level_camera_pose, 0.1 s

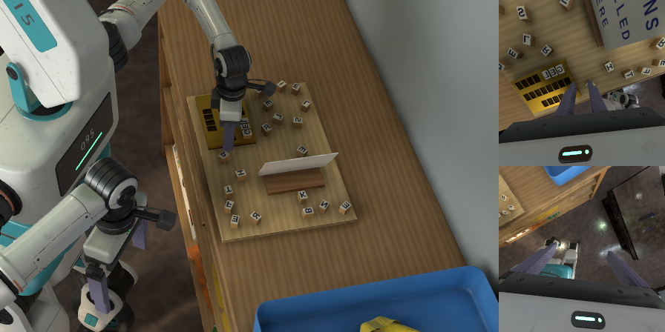R -142 1197 705, 0 100 0, -37 0 -93, 128. L 45 1441 1226, 0 100 1, -1 1 -100, 29. Base. Camera 1507, 5 78 62, 100 -7 0
R465799426500600500463500407128 L511860557500600501499501400029 B500500500

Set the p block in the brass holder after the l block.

L510861553500600500462500408029
